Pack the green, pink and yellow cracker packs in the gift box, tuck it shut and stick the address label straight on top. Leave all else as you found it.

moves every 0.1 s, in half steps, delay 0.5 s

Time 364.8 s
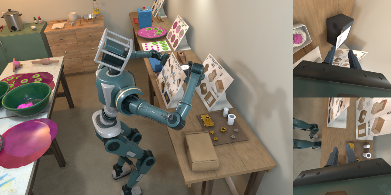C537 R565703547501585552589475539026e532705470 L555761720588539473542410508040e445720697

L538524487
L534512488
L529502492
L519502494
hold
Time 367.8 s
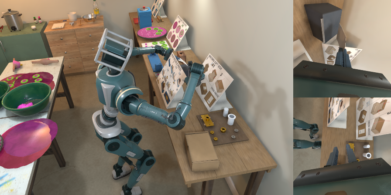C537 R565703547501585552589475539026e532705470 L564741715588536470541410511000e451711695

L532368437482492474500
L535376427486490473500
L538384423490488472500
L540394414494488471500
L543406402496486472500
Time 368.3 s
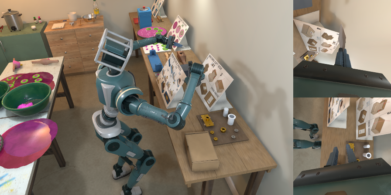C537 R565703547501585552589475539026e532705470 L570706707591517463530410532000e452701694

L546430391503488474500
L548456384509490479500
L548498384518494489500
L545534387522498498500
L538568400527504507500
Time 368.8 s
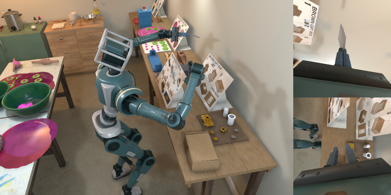C537 R565703547501585552589475539026e532705470 L580675687595490471504409542000e456696692

L532588416527508513500
L521578444521508515500
L513556465514506513500
L504528486
L501510496
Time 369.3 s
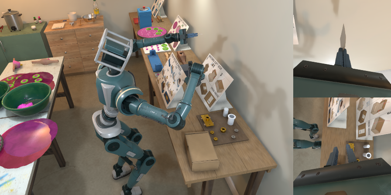C537 R565703547501585552589475539026e532705470 L592672657595483474491405530000e468695684

hold
L500500500
L500500500
B499497496
B498492489
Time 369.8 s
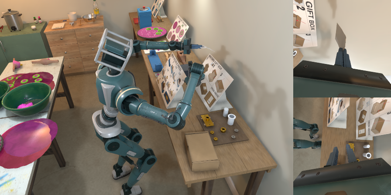C537 R565703547501585552589475539026e532705470 L596687646595496468501401517000e472694681

B497486480
L501500496502500499500 B495481472
L501500498 B494476465
B492472458
B492468453
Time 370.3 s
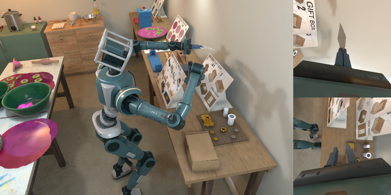C537 R565703546501585552589475539026e532705469 L597687646595496468502401517000e472694681

B491466450
B490464447
B489463445
B489463445
B490464447
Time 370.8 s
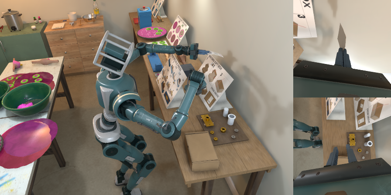C537 R563703518508585552593475527026e519705442 L607687613590496456503401516000e490694661

B491466449
B491468453
B492471457
B494476464
B495481471
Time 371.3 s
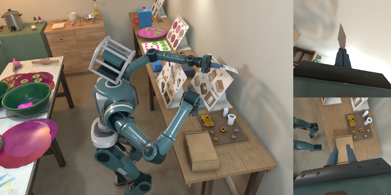C537 R554703474518585549596475508026e495705409 L615687558580496440506401515000e510694628

B496485479
B498491486
hold
hold
hold
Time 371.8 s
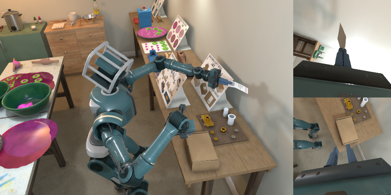C537 R540703442525585546597475493026e474705387 L614687515569496428509401514000e520694602

hold
hold
hold
hold
R512512507501498502497 L490514493501498502500
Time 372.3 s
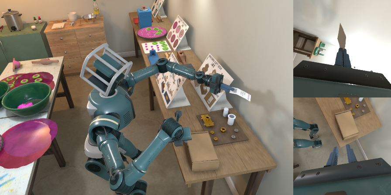C537 R537703436527585545596475490026e470705384 L613687507567496426509401514000e522694598

R528526517502496506500 L478532481499494504500
R550548529503494510500 L462558467500490508500
R569564538503492510484 L446578457501486512500
R579576544501492512500 L434592450504482513500
R584580547499492513485 L427598450505480517500
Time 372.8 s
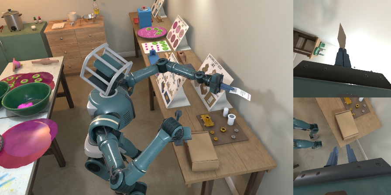C537 R537704436526585545596475491026e471705385 L612688506567496426509401514000e522693598

R586584546495492512500 L426600451510478520500
R586586546492494509500 L424600453512478521500e509474437
R584586547490494507500 L420600454515476523500e511478422
R584586545487494506500 L417600457517476522500e511488416
R582584541482496503500 L418594461517476522500e510498410
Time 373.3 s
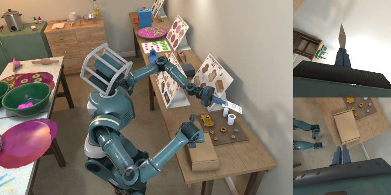C537 R555720446514587548599486497000e487709393 L598708495576505436518403514000e522689595

R575578537481496499500 L426586467516478520500e506506413
R558560527483496499500 L440566473515484516500
R540540518489498497500 L460544482510488512500
R521518507 L481520491
R507506502 L493506498502498501500
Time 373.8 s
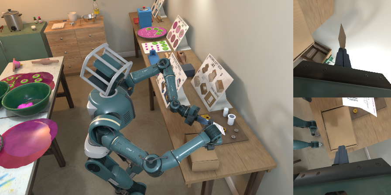C537 R577743458505592539600493504000e505713412 L577733483585528455535406507000e524685576

R502500499498502499500 L500500500
R500498500
hold
L500500500
L500506500
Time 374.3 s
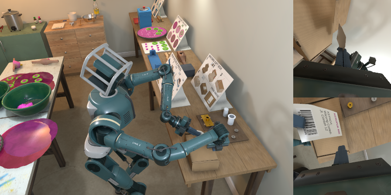C537 R585753462505595531600493507000e512714423 L568743479586538465542409504000e525687564

L499514502498502501500
L497526505
R501502502 L495532505500502500500
R498506509 L493532504
R494510516500502500500 L490530501500502500500
